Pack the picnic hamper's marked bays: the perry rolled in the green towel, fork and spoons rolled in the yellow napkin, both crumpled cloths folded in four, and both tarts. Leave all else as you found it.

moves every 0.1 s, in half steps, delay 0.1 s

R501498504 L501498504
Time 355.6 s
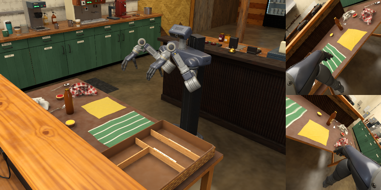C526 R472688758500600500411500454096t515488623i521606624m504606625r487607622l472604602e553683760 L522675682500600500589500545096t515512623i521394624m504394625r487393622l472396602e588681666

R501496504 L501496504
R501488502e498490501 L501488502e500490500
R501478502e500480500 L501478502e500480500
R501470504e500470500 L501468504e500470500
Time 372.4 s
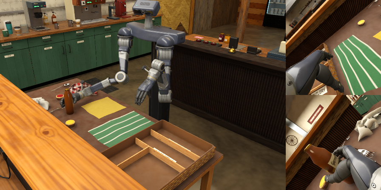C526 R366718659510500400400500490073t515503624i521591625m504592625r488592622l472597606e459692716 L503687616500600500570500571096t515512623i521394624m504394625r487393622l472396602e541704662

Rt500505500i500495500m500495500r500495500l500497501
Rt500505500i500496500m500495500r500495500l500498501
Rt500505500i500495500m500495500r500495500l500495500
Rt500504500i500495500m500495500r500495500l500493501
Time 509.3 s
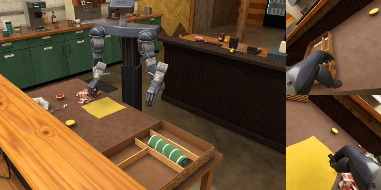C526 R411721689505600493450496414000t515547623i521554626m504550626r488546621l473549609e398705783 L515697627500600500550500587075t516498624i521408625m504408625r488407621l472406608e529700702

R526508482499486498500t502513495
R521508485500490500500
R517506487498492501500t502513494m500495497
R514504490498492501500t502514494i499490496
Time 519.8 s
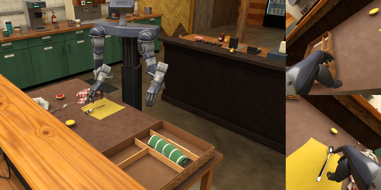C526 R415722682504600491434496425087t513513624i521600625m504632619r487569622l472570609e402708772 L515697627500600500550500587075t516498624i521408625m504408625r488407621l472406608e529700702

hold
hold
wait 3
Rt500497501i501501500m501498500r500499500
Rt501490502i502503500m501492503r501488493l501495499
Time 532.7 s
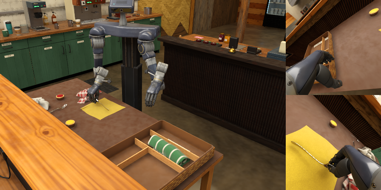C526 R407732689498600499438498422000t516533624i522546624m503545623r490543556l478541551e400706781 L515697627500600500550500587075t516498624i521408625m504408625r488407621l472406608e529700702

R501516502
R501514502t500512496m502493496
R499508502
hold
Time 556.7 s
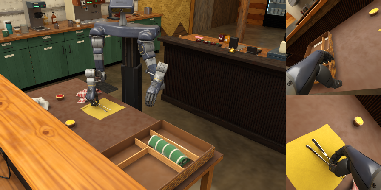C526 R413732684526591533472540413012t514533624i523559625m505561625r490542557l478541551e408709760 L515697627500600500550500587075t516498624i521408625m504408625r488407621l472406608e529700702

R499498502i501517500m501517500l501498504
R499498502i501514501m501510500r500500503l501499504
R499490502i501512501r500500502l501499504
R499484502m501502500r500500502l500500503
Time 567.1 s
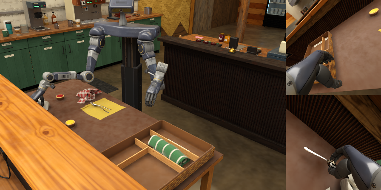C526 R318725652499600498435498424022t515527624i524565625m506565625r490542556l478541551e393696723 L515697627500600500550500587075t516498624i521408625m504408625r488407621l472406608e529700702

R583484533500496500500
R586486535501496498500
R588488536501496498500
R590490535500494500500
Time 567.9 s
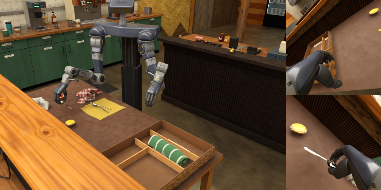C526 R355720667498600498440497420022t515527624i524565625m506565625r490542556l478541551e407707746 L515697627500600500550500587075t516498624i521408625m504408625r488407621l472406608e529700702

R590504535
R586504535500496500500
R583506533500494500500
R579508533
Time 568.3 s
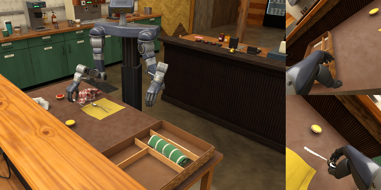C526 R375721674498600498443498418022t515527624i524565625m506565625r490542556l478541551e408708762 L515697627500600500550500587075t516498624i521408625m504408625r488407621l472406608e529700702

R574508530499496498500
R569510527499496498500
R562510525502496499500
R555508523502496499500
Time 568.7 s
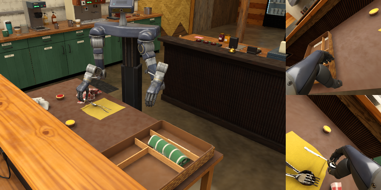C526 R393723682499600498446498416022t515527624i524565625m506565625r490542556l478541551e405707776 L515697627500600500550500587075t516498624i521408625m504408625r488407621l472406608e529700702

R551506522
R541506519499498498500
R531504514
R522502510500498500500
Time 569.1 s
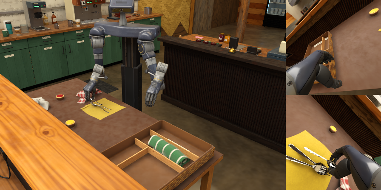C526 R403724685499600498447498415022t515527624i524565625m506565625r490542556l478541551e403707779 L515697627500600500550500587075t516498624i521408625m504408625r488407621l472406608e529700702

R512506507
R506520505t502515496r500501500
R501534504
R499528502
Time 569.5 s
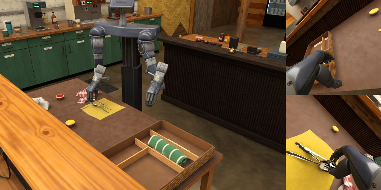C526 R406728687499600498448498415022t515527624i524565625m506565625r490543556l478541551e401706781 L515697627500600500550500587075t516498624i521408625m504408625r488407621l472406608e529700702

R499516502
R499510502
R498510501
hold
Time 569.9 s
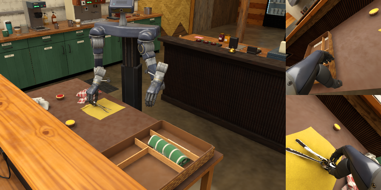C526 R406731687499600498448498415022t515527624i524565625m506564625r490543556l478541551e401706783 L515697627500600500550500587075t516498624i521408625m504408625r488407621l472406608e529700702

R501500502
hold
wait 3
R498500501
R496500501
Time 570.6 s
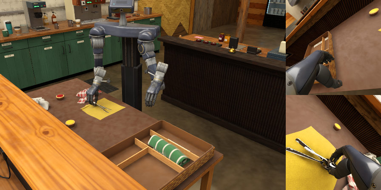C526 R406732687499600498448498415022t515527624i524565625m506564625r490543556l478541551e401706783 L515697627500600500550500587075t516498624i521408625m504408625r488407621l472406608e529700702

hold
hold
hold
Rt501508498i499496499m500496498
Rt500501500i500499500m500499500
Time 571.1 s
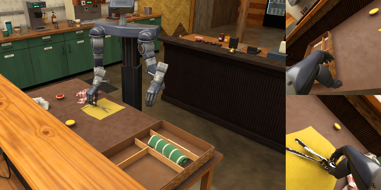C526 R406732686499600498448498415022t515527624i524565625m506564625r490543556l478541551e401706783 L515697627500600500550500587075t516498624i521408625m504408625r488407621l472406608e529700702

Rt500499500i500502500m500502500
Rt500498500i500503500m500503500
Rt500497500i500504500m500504500
Rt500493500i500507500m500508500r500499502l500499501
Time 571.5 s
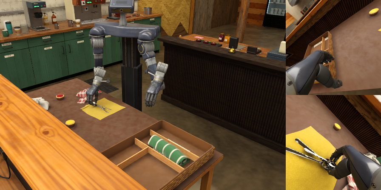C526 R406732686499600498448498415027t515525625i524567625m506567625r490543556l478541551e401706783 L515697627500600500550500587075t516498624i521408625m504408625r488407621l472406608e529700702

Rt500495500r500500504l501497503
Rm500504500r500499503l501498505
Rr500497504
Rr500498504
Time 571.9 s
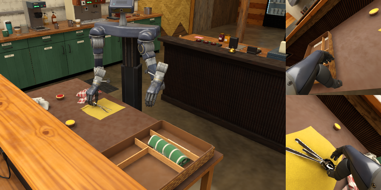C526 R406732686499600498448498415039t515519625i524573625m506574625r490542559l478539554e401706783 L515697627500600500550500587075t516498624i521408625m504408625r488407621l472406608e529700702

Rr500498504l500500502
Rr500500502
Rr500500502l501500502
Rl501500502
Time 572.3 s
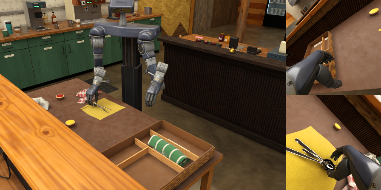C526 R406732686499600498448498415040t515519625i524574625m506574625r490540565l479539558e401706783 L515697627500600500550500587075t516498624i521408625m504408625r488407621l472406608e529700702

Rr500500502
R501492502l500500501
R501482502l500500501
R499474502
R499472502
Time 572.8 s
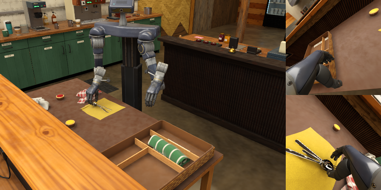C526 R406730686499600498448498415040t515519625i524574625m506574625r490540566l479539559e401706782 L515697627500600500550500587075t516498624i521408625m504408625r488407621l472406608e529700702

R490466503500498500500
R476458503500494500500
R466452504502490499500
R464452505502488499500
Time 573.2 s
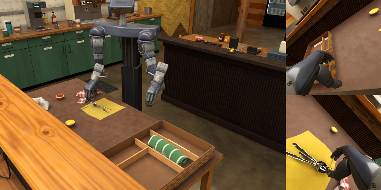C526 R402721687499600499451498413040t515519625i524574625m506574625r490540566l479539560e402707780 L515697627500600500550500587075t516498624i521408625m504408625r488407621l472406608e529700702

R464452505502490499500
R462452505502490499500
R470462505499492498500
R487482504
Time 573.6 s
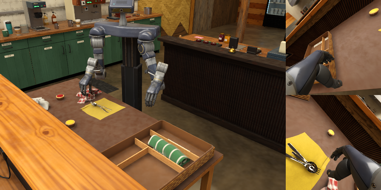C526 R394711687500600500458500409040t515519625i524574625m506574625r490540566l479539560e406708773 L515697627500600500550500587075t516498624i521408625m504408625r488407621l472406608e529700702

hold
hold
B500501499
B496506491
B490515477
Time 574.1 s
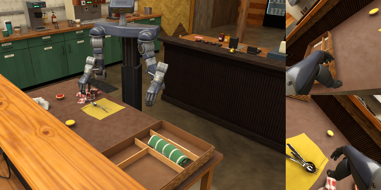C526 R394710687500600499458500409040t515519625i524574625m506574625r490540566l479539560e407708772 L515697627500600500550500587075t516498624i521408625m504408625r488407621l472406608e529700702

B484526461
B479535448
R509496502501500502500 B476541439
B474543434
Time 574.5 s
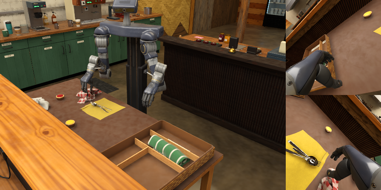C526 R397710698501600499448500414040t515519625i524574625m506574625r490540566l479539560e420708780 L511697624500600500559500581075t516498624i521408625m504408625r488407621l472406608e534700697

B475543434
B477540439
B480534448
B484526460
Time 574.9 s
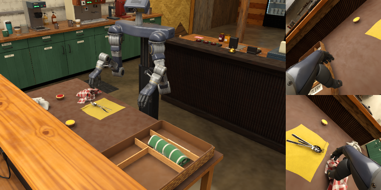C526 R408710715500600500432500426040t515519625i524574625m506574625r490540566l479539560e445708791 L505697621500600500574500567075t516498624i521408625m504408625r488407621l472406608e540700687

B490516475
hold
hold
hold
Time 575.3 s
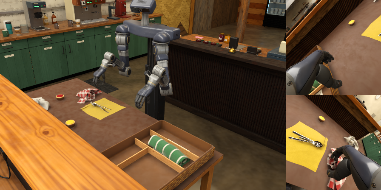C526 R413710722500600500426500432040t515519625i524574625m506574625r490540566l479539560e457708794 L502697619500600500580500561075t516498624i521408625m504408625r488407621l472406608e543700683

hold
hold
hold
hold
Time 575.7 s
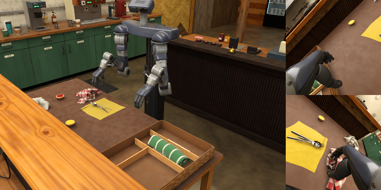C526 R412710722500600500427500432040t515519625i524574625m506574625r490540566l479539560e456708794 L501697619500600500579500561075t516498624i521408625m504408625r488407621l472406608e542700683

hold
hold
hold
R488504481500494500500t500496500i500505500m500505500 L462510518t499495500i500506500m500505500r500506500l500504501
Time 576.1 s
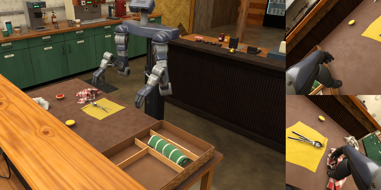C526 R412710722500600500427500432040t515519625i524574625m506574625r490540566l479539560e456708794 L501697619500600500579500561075t516498624i521408625m504408625r488407621l472406608e543700683

R475510459500488500500 L424524531t499492500m500508500r500508500l500509502
R468514451500488500500 L409530536500502500500t500489500i500506500m500503500l500505501
R468512451500488500500 L409528536t500499500i500504500m500502500l500504500
R468510451498488501500 L411526537t500497500i500506500m500505500r500505500l500503500
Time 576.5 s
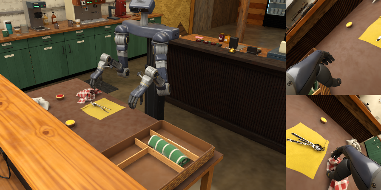C526 R408712714500600500431500427048t515516625i524578625m506579625r490540566l479539560e455708787 L488702624500600500580500560062t515491625i521414625m504414625r488414621l472414609e538702686

R471512452498488501500 L412526539t500497500l500503500
R471512452498488501500 L411528537498502501500m500505501
R471510452498486501500 L413528537t501487499i500508500m500503500
R471512452500486500500 L413528537t500499500i501500500m500501500
